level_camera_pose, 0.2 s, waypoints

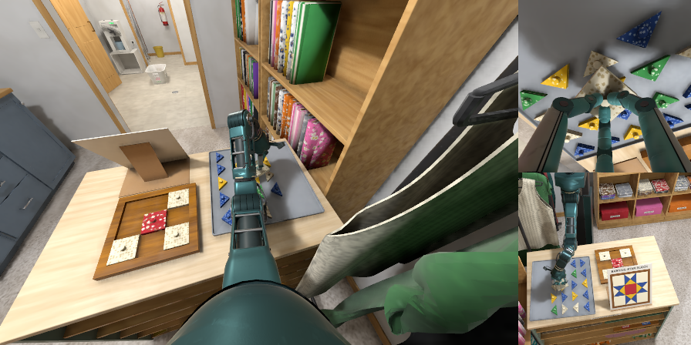R -6 505 531, 1 100 1, -70 1 -71, 9, tips 0 -12 152, 12 7 152, -12 7 151. Base. Camera 1421, 0 72 69, 100 0 0
R498626383501600501430501429009t500500500i500500500m500500500 B500500500

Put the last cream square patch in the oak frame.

R484627377500600500442500419000t500510494i487493492m512493492
